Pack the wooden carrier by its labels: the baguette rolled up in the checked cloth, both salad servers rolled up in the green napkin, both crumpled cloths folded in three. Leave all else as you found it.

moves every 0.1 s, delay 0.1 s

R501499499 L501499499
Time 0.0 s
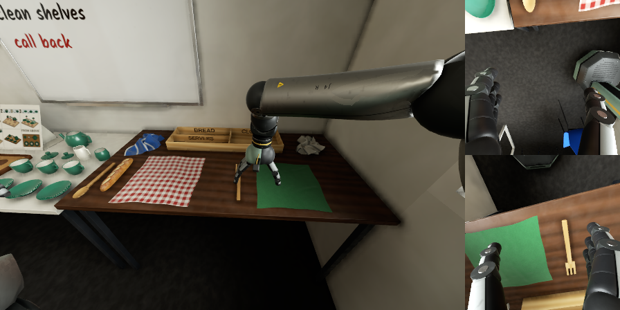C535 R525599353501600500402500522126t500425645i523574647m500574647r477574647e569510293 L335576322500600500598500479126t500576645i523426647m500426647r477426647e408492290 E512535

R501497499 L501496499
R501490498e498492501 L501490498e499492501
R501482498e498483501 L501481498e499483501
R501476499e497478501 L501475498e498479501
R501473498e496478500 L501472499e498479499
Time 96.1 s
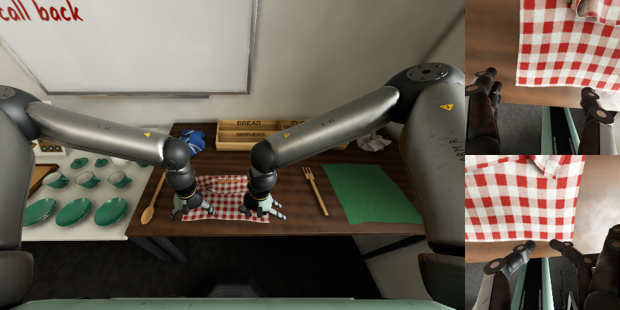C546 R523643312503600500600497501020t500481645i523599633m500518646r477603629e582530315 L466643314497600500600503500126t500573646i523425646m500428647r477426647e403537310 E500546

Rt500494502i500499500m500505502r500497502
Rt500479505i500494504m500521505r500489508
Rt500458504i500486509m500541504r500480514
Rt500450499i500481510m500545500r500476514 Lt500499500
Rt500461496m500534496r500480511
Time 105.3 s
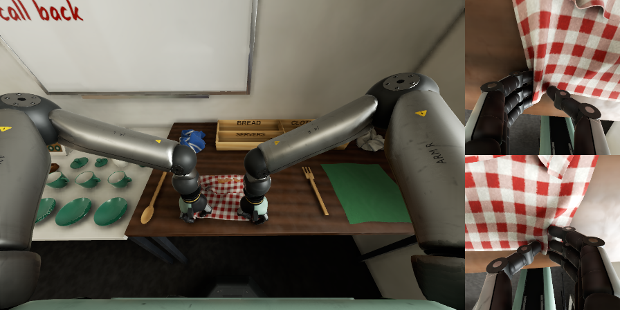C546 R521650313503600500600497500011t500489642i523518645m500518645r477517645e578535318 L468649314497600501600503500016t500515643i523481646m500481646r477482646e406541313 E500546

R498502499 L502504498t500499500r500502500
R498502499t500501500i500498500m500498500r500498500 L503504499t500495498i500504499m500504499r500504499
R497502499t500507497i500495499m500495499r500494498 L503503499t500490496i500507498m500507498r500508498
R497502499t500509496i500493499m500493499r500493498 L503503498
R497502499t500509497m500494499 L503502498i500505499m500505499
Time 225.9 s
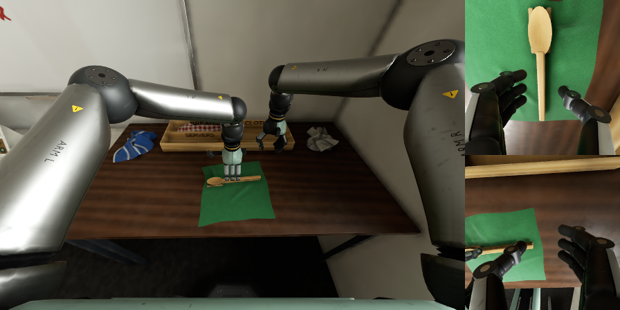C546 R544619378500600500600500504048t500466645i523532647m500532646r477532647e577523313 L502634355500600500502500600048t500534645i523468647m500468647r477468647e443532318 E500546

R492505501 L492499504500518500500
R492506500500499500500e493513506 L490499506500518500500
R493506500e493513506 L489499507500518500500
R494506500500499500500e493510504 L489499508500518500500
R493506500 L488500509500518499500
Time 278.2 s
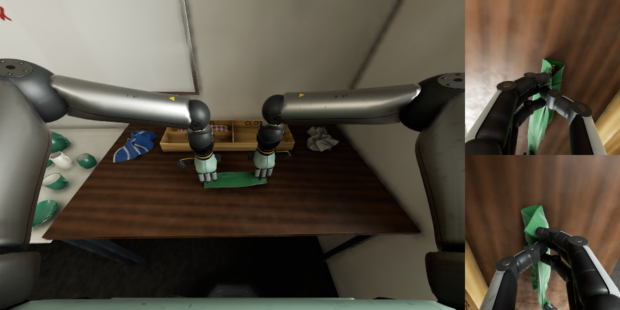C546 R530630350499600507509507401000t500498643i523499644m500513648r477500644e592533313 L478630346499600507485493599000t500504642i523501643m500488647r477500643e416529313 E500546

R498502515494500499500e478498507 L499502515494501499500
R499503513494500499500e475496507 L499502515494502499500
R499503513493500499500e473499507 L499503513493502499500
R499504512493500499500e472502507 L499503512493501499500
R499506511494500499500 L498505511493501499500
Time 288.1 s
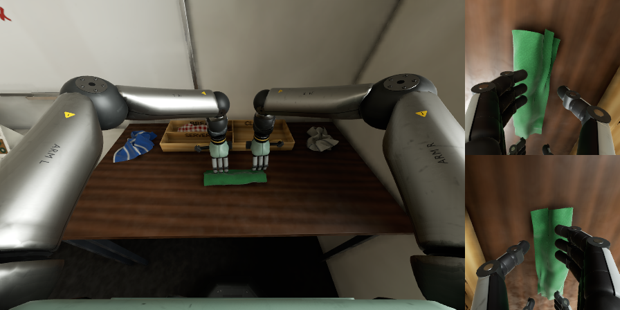C546 R530636367500600500510500400039t500471645i523527647m500528647r477527647e578535317 L490636364500600500490500600044t500531645i523470647m500469646r477469646e436537319 E500546

R502513484t500502500i500499500m500499500r500498500 L513513485i500504500m500504500r500504500
R501511489t500507498i500496499m500496499r500496499 L509512489t500494499
R500510493t500501500i500498500m500498500r500498500 L506511493t500499500m500501500r500501500
R500509496t500503500m500499500 L502508496m500501500r500501500
R500508498t500507499i500496500m500496500r500496500 L500507498
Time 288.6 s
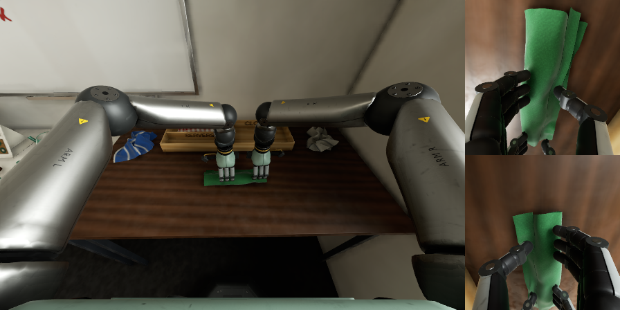C546 R531643361500600500510500400030t500476644i523524646m500524646r477523646e582539317 L496643359500600500490500600035t500526645i523474647m500473646r477474646e438541320 E500546

R500506499t500499500i500501500m500501500r500501500 L499507499
R500506499t500498500i500501500m500499500r500501500 L499507499
R500505499t500496501 L500505499
R500505499 L500504499
R500504499m500500501 L500503499
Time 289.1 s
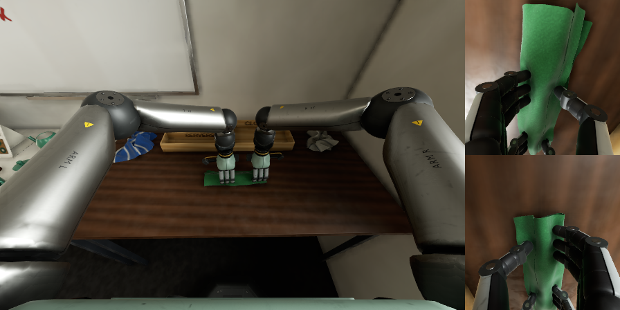C546 R531647361500600500510500400030t500476644i523524646m500524646r477524646e582541317 L496647359500600500490500600035t500527645i523474646m500474646r477474646e439544320 E500546

R500503499 L499503499
R499502500 L499503499
R499502500 L500502499
hold
hold
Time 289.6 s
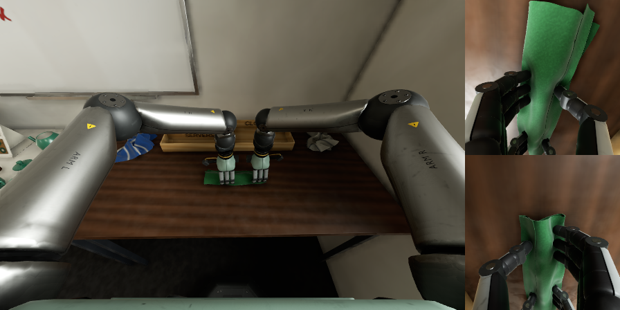C546 R531649361500600500510500400031t500475645i523524646m500524647r477524646e581542317 L496648359500600500490500600035t500527645i523474646m500474646r477474646e439545320 E500546

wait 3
R499499500 L499500500
hold
hold
L500499499
hold
hold
R500500499 L500500499
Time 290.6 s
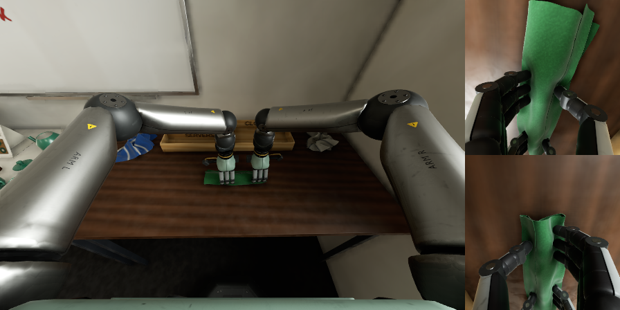C546 R531649361500600500510500400031t500475645i523524646m500524647r477524646e581542318 L496649359500600500490500600035t500527645i523474646m500474646r477474646e439545321 E500546

R500501499 L500502499
R500502499 L499503499
R499503499 L499502499
Rm500499499r500499500 L499502499
hold
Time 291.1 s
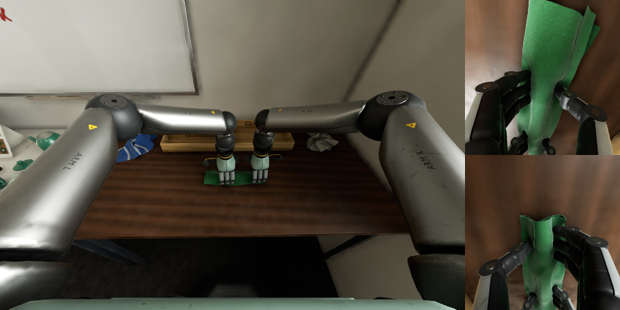C546 R531649361500600500510500400031t500475645i523524646m500524647r477524646e581543318 L496649359500600500490500600035t500527645i523474646m500475646r477475646e439546321 E500546

Ri500499500
Lm500500501
R500501500t500497500i500502500m500502500r500502500 Lt500502500i500498501m500498501r500498501
R500501501i500503501r500503501 L499502500t500503500m500497501r500497501
R500502501m500502501 L499502501i500498500
R500502502t500496501i500505501m500504501r500505501 L499503502t500505500i500496500m500494500r500494500
R500502502t500497500 L499503502t500503500i500497500m500496500r500496500
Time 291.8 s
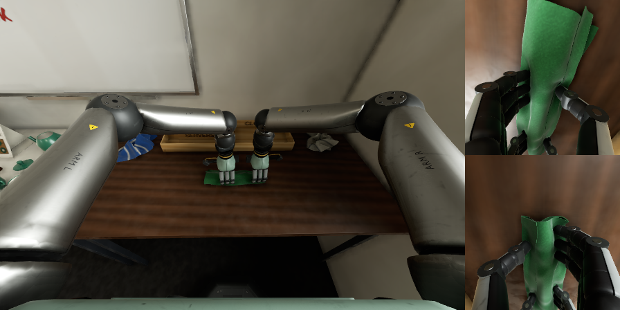C546 R531649362499600500510500400035t500473645i523526647m500526646r477526647e580543318 L496649360500600500490500600038t500529645i523473647m500473647r477473647e440546321 E500546

R499503502499500499500t500494500i500507500m500506500r500507500 L499503502500500500500t500507500i500494500m500493500r500493500
R499503502t500498500i500504500m500503500r500504500 L499503502499500500500t500505500i500496500m500495500r500495500
R500502502t500496500i500506500m500505500r500506500 L499503502t500508500i500493500m500492500r500492500
R500502502t500498500 L499503502i500496500m500494500r500495500
R500502502500500500500t500494500i500508500m500507500r500507500 L499503501t500511500i500493500m500492500r500492500
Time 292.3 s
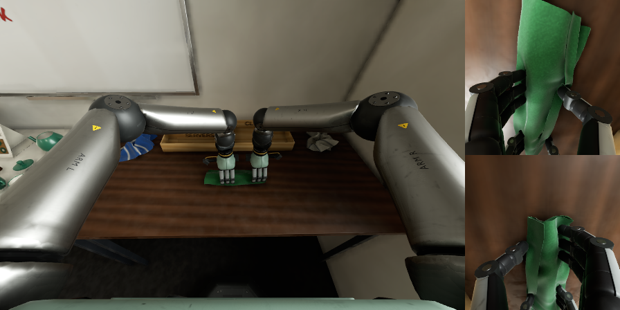C546 R531650364500600498510498400046t500469645i523532647m500532646r477532647e578544319 L496649361501600499490501600049t500533644i523466647m500466646r477466646e441546321 E500546

R500502502t500496500i500505499m500504500r500505500 L499503501i500495500r500495501
R499503502t500492500i500507499m500506500r500507500 L499503501499500500500t500511500i500492500m500491500r500492500
R499502502500500500500i500504499m500503500r500504500 L499503501t500509501
R500502502t500489500i500503500m500506500r500507500 L499503502t500510501i500493500m500491501r500492500
R500502502i500499501m500504501r500504500 L498503502t500510501i500498500m500495500r500494500
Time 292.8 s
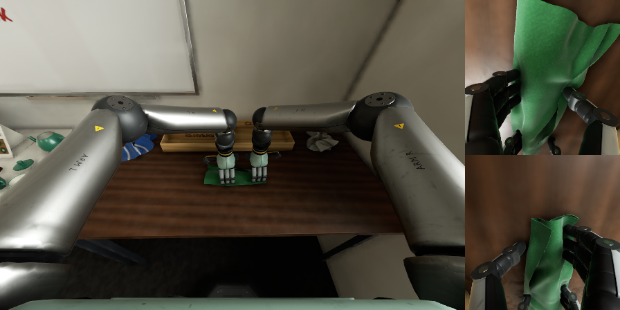C546 R530650365500600498510498401057t500464644i523539646m500538646r477539646e577544319 L496649362501600498490502600067t500542644i523458646m500457646r477458646e442547321 E500546

R500502502t500488500i500502501m500507500r500507500 L498503502t500511500m500499500r500494500
R500502502t500490500i500501500m500505500r500504500 L498503502t500511500i500499500m500499500r500498500
R500502502t500489500i500504500m500508500r500507500 L498503503t500510500r500501500
R500502502t500491500i500504500 Lt500510500i500497500m500496500r500501500
R500502502t500490500i500507500m500508500r500507500 L498503502i500497500m500496500
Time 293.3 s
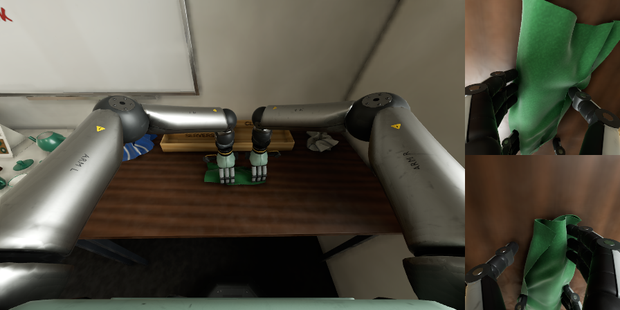C546 R530650367500600498510498400077t500452644i523543646m500546646r477546646e576544319 L495649364501600498490502600078t500550645i523456646m500455646r477453646e442547321 E500546

R500502502t500492500i500507500r500506500 L498503502t500508499i500496500m500495500r500499500
R499502502t500493500i500508500m500507500r500506500 L498503502t500508499i500496500m500493500r500498500
R499502502t500494500i500508500m500504500r500503500 L499503502i500498500m500496500
R500501502t500495500i500508500m500502500r500500501 L499502502t500507499i500496500r500495500
R500501502i500507500m500499500r500499500 L498502502t500505500i500498500m500501500r500497500
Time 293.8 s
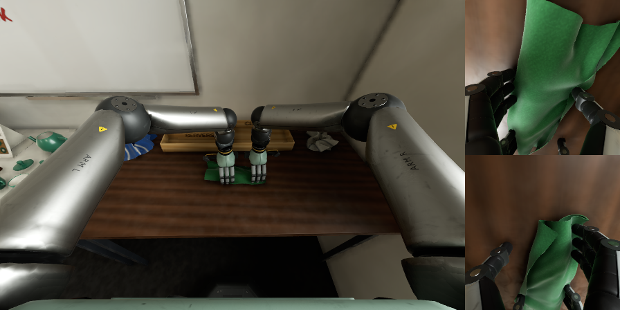C546 R530650368500600498510498400094t500443645i523552646m500554647r477553646e574545320 L495650365501600498490502600089t500556644i523451646m500448646r477452646e443547321 E500546

R500501502t500496500i500507500m500499500r500501500 L498502502t500507500i500495500m500498500r500493500
R500501502t500496500m500501500 L499502502t500503500i500498500m500499500r500496500
R500501502t500495499i500504500m500502500r500504500 L499502502t500506500i500496500m500496500r500492500
R500501502t500497499i500499500 L498502501i500496500m500496500r500494500
Ri500497500m500502500r500503500 L498502500r500497500
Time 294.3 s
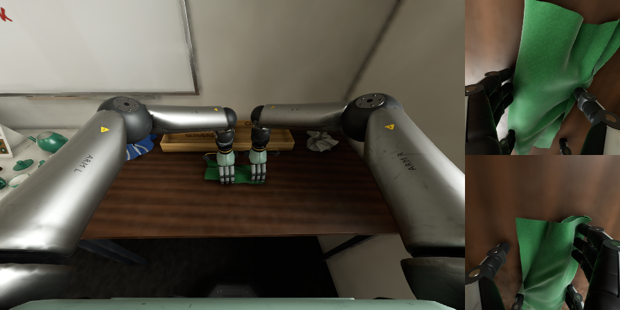C546 R530650370500600498510498400099t500439644i523560647m500555646r477555647e573545320 L495650366501600499490502600095t500559644i523447647m500447646r477444646e444547321 E500546

Rt500499500i500496500r500502500 Lr500501500
Rt500501500 Lt500502500
Rt500502501i500497500 Lt500501500
Rt500503501
R500497499t500504501 L499498499t500500501
R500493499t500504501 L499494499t500499501
R500488499r500499499 L499490499e506492499
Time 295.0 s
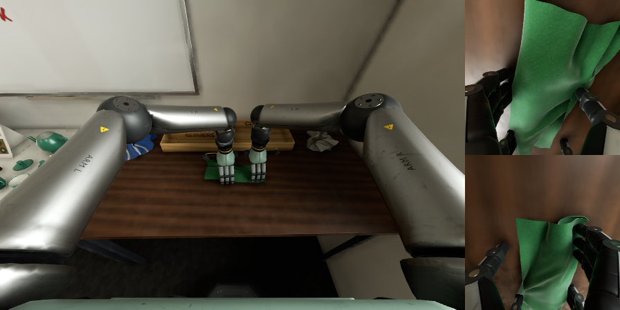C546 R530650370500600498510498400099t500439644i523555646m500556647r477557647e573545320 L495649366501600499490501600099t500561645i523444647m500444647r477444646e444547321 E500546

R500486499i500501500r500499500 L499487499t500497500e504490499
R502485498 L498486498t500497500e501492499
R503484498 L497485498e497493499
R506483499501500500500 L495485497501500500500e494493499
R508482499 L493484497
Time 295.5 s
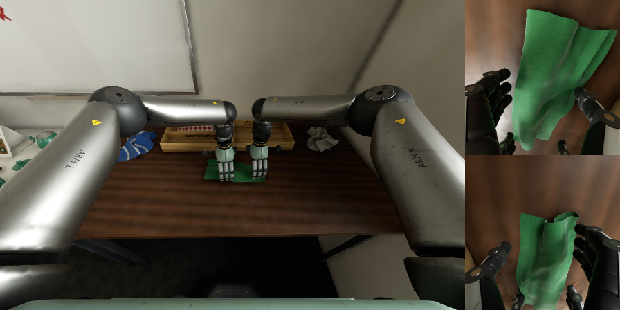C546 R531642369500600498510498400097t500442645i523556646m500556647r477556647e575540319 L494643366501600498490502600097t500558645i523444647m500444647r477444646e443541320 E500546

R511481498 L491484497
R514479498501500500500 L490483496501500500500
R516479498 L488482496
R516479498 L488483495
R510486498e506490496 L492489497
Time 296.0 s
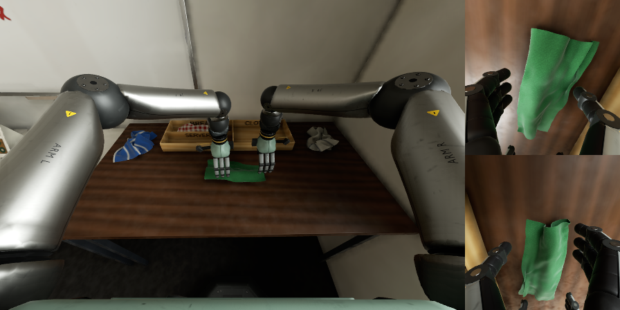C546 R537632369500600500510500400097t500442645i523556646m500556647r477556647e582534316 L490634365501600500490500600096t500558645i523444647m500444646r477444646e436535319 E500546

hold
hold
hold
R505497495500502500500t500502500i500498500m500498500r500498500 L506504499500501501500t500499500i500502500m500502500r500502500
R511493491500503500500t500505500i500494500m500494500r500495500 L512509498501502500500t500495500i500505500m500505500r500505500
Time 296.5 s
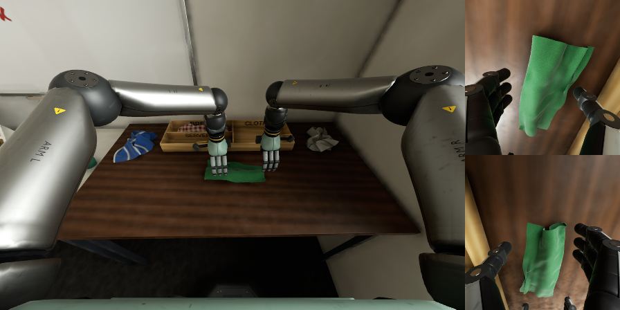C546 R540629369500600500510500400097t500442645i523556646m500556647r477556647e584531315 L488632365500600500490500600096t500558645i523444647m500444646r477444646e434534318 E500546

R515492490501504500500t500508500i500491500m500491500r500492500 L515511498501503500500t500492500r500505500
R515493490500504500500t500511500i500489500m500489500r500490500 L514510500500503500500t500490500i500505500m500505500r500506500
R514493490500503500500t500509500i500488500m500489500r500488500 L511511500500503500500t500498500i500505500m500505500r500506500
R513493490500503500500t500507500i500495500m500490500r500489500 L509511500500503500500t500499500i500505500m500505500r500506500
R513493490500504500500t500506500i500495500m500495500r500495500 L506510499500503500500i500504500r500504500
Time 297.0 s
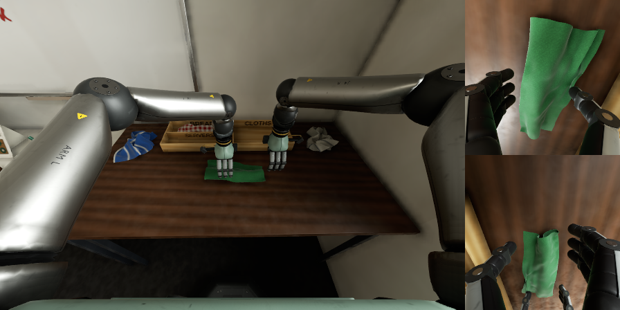C546 R547626365500600500504500400077t500451645i523544646m500545646r477546647e592529311 L494638365500600500495500600083t500550645i523450647m500450646r477450646e441538320 E500546

R513493490500504500500t500506500i500496500m500496500r500496500 L505510499501503500500t500498500i500503500m500503500r500503500
R513493489500503500500t500496500i500499500m500499500r500499500 L503512498t500497500i500502500
R513492489500503500500t500500499i500497500m500496500r500496500 L502512498t500496500m500502500
R513493490499503500500t500501500i500499500m500499500r500499500 L500511499t500498500i500502500m500502500r500502500
R513493490499504499500t500504500m500499500r500499500 L500512499t500494500i500504500m500504500r500504500
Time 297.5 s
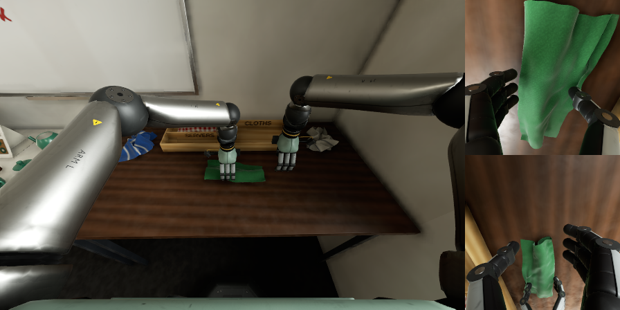C546 R554623360499600501497501400068t500454645i523540646m500539646r477539647e601528306 L497644365500600500499500600078t500550645i523454647m500454646r477455646e444542320 E500546

R513493490500504499500t500505500i500499500 L500509499t500498500i500501500m500501500r500500501
R513492490500503500500t500501500r500499500 L499506499t500497500i500502500m500502500r500502500
R514492490500503500500t500505500i500497500m500497500r500497500 L499502499t500494500i500503500m500504500r500504500
R513493490500504500500t500501500i500499500m500500501r500499500e509496492 Lt500499500m500503500r500503500
R513493490500504500500t500502500i500499500m500499500r500499500e507491491 Lt500496500i500503500m500503500r500503500
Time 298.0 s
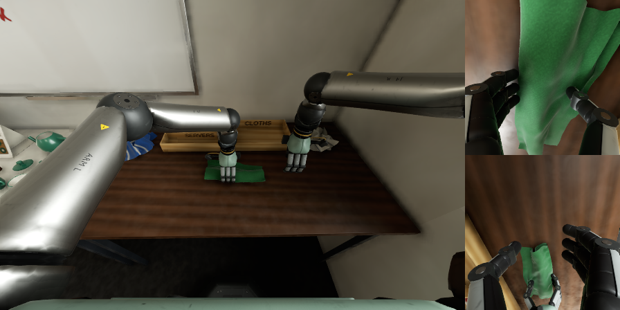C546 R563619354500600500490500401061t500458645i523537646m500537647r477537647e610526300 L497649365500600501499499600068t500544645i523458647m500458646r477458647e445545321 E500546

R513493490500503500500t500501500i500501500m500501500r500501500e506488490 Li500502500m500502500r500502500
R513493490500503500500 Lt500493499i500504500m500504500r500504500
R512493490500503500500 Lt500488498i500507499m500507499r500507499
R508495493 Lt500487498i500508499m500507499r500507499
Lt500489498i500507499m500507499r500508499
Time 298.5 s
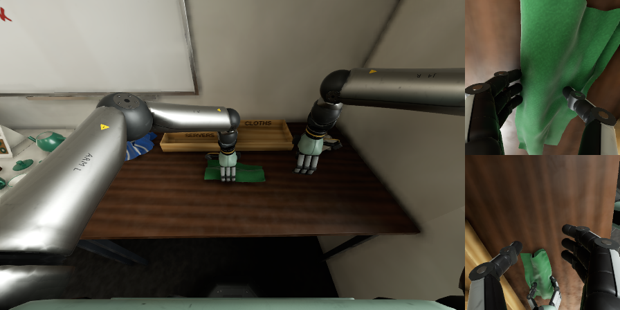C546 R570616350499600500484500401060t500460645i523538646m500538647r477537647e615522294 L497649365500600501499499600055t500537644i523463646m500464646r477464646e445545321 E500546

Lt500494500i500506500m500506500r500506500
hold
Lt500501501i500501501m500501501r500501501
Lt500505501i500497501m500497501r500497501
Lt500507501i500496501m500495501r500495501
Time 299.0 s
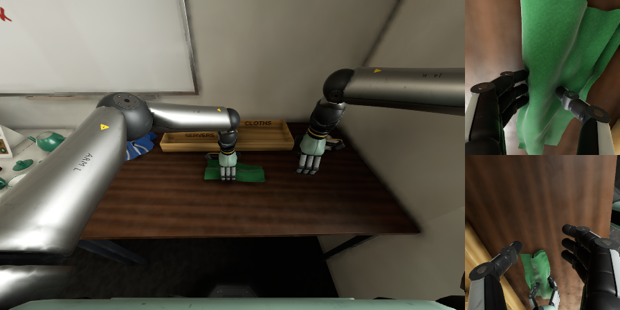C546 R570616350499600500484500401060t500460645i523538646m500538647r477537647e615522294 L497649365500600501499499600042t500529644i523469646m500470646r477470646e445545321 E500546

Lt500507501i500496500
Lr500497500
hold
Lt500501500
Lt500498500i500502500m500502500r500502500
Lt500497500
Lt500492498i500504499m500504499r500504499
Lt500487498i500506499m500507499r500507499
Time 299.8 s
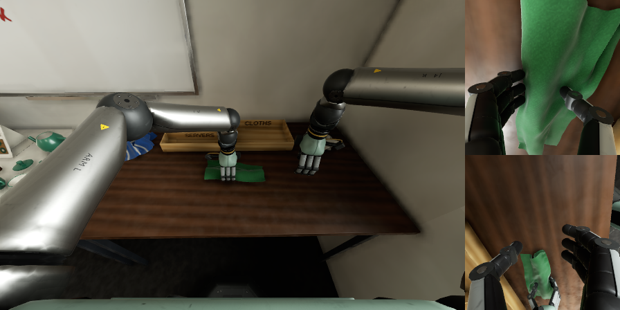C546 R570616350499600500484500401060t500460645i523538646m500538647r477537647e615522294 L497649365500600501499499600051t500535645i523466647m500466647r477466647e445545321 E500546

Lt500488498i500506499m500507499r500507499
Lt500490498i500506499m500506499r500507499
Lt500492498i500506499m500506499r500506499
Lt500495499i500506500m500505500r500505500
Lt500496500m500504500r500504500
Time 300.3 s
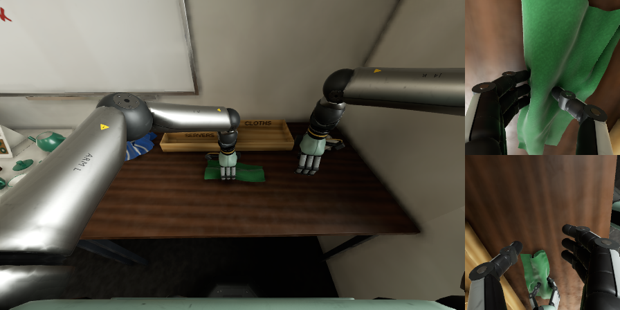C546 R570616350499600500484500401060t500460645i523538646m500538647r477537647e615522294 L497649365500600501499499600030t500522642i523473645m500474645r477475645e445545321 E500546

Lt500496500i500505500m500504500r500504500
Lt500496500i500504500m500504500r500504500
L499500499t500495500i500505500m500505500r500505500
hold
Lt500495499i500504500m500505499r500505499
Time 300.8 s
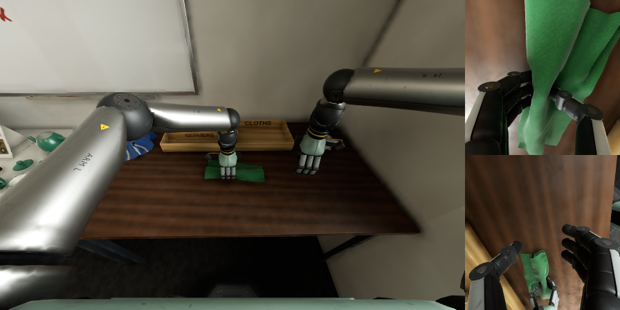C546 R570616350499600500484500401060t500460645i523538646m500538647r477537647e615522294 L497649365500600501499499600019t500517642i523480645m500480646r477480646e445545321 E500546

Lt500494499i500504500m500506499r500506499
Lt500494498i500504499
Lt500493498i500504499r500506499
Lm500506499r500507499
Li500504499
hold
Lt500492497m500506498r500507498
hold
Li500504499
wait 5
L499498499
L499496499
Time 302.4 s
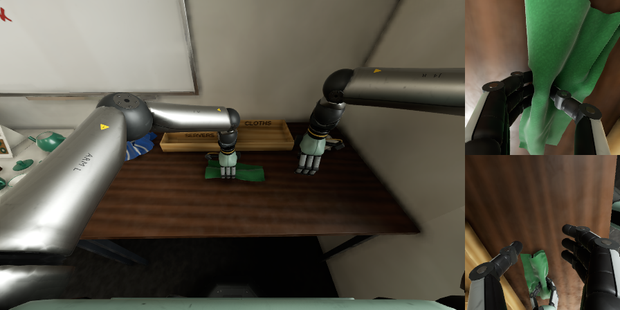C546 R570616350499600500484500401060t500460645i523538646m500538647r477537647e615522294 L497648365500600501499499600017t500517643i523483646m500482646r477481647e445545321 E500546

L499494499
R499499499 L499492499
L499491499
L499490499
L499490499
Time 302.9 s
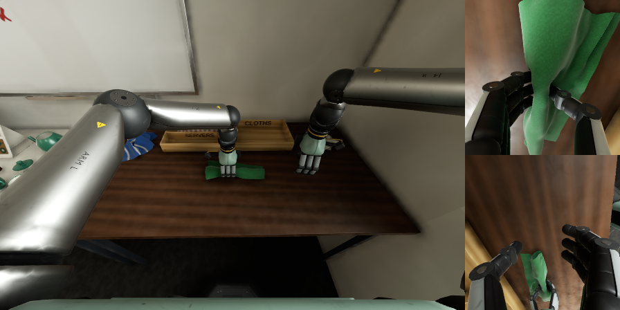C546 R570616350499600500484500401060t500460645i523538646m500538647r477537647e615522294 L497646365500600501499499600017t500517643i523483646m500482646r477482646e445543320 E500546

L499489499
L498489499
L498487500
L498486500
L498485500
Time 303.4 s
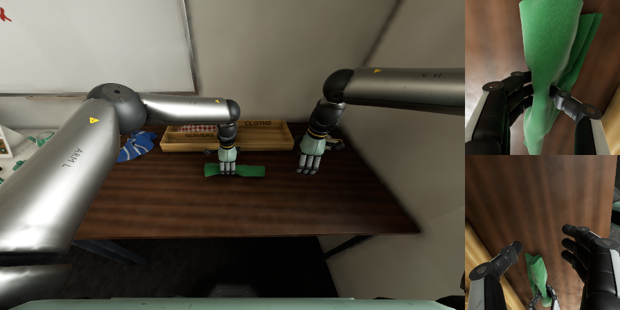C546 R570616350499600500484500401060t500460645i523538646m500538647r477537647e615522294 L497640365500600501499499600017t500517643i523483646m500482646r477482646e444540320 E500546

L497485500
L497484501
L496483501
L496482501
L496481502
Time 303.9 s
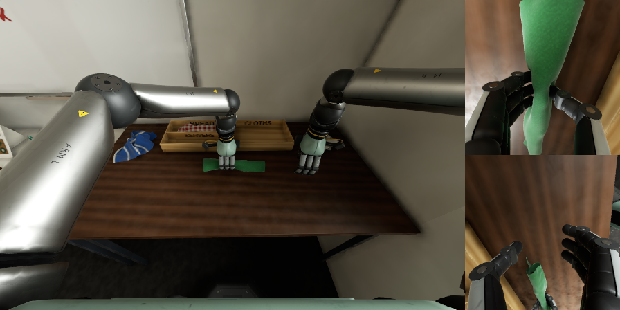C546 R570616350499600500484500401060t500460645i523538646m500538647r477537647e615522294 L496632366500600501499499600017t500517643i523483646m500482646r477482646e442535319 E500546

L496482502
L497489500
hold
L499499499
hold
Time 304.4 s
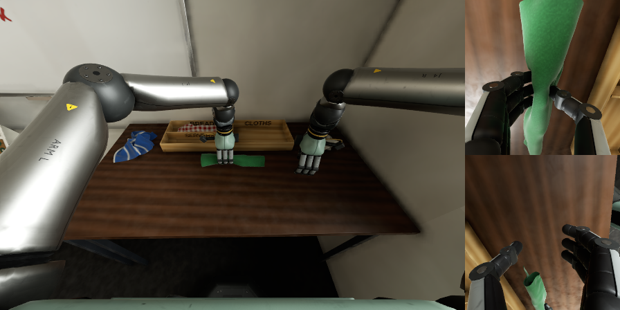C546 R570616350499600500484500401060t500460645i523538646m500538647r477537647e615522294 L495626367500600501499499600017t500517643i523483646m500482646r477482646e442532318 E500546

hold
L499499498
hold
hold
hold
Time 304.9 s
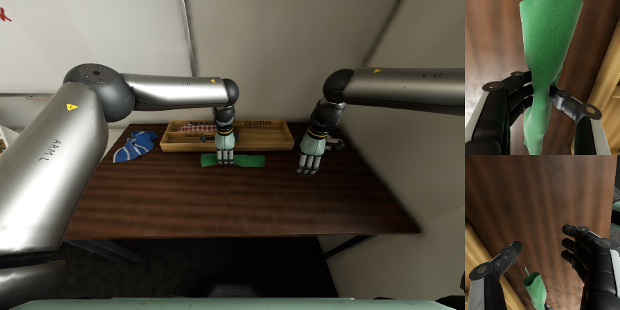C546 R570616350499600500484500401060t500460645i523538646m500538647r477537647e615522294 L495626367500600501499499600017t500517643i523483646m500482646r477482646e442532318 E500546

hold
hold
hold
hold
hold
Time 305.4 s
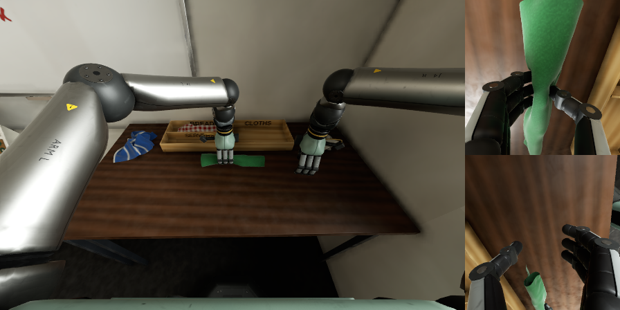C546 R570616350499600500484500401060t500460645i523538646m500538647r477537647e615522294 L495626367500600501499499600017t500517643i523483646m500482646r477482646e442532318 E500546

hold
hold
hold
hold
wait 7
B501501500
